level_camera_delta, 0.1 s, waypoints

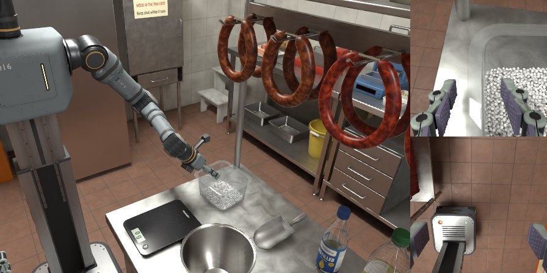R -427 583 376, 0 100 0, -83 0 -55, 106. L 34 750 1003, 53 75 39, 64 -7 -76, 52. Camera 823, 1 51 86, 100 -2 0

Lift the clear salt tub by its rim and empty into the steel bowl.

R500500500500500500501 L500502500499500500500
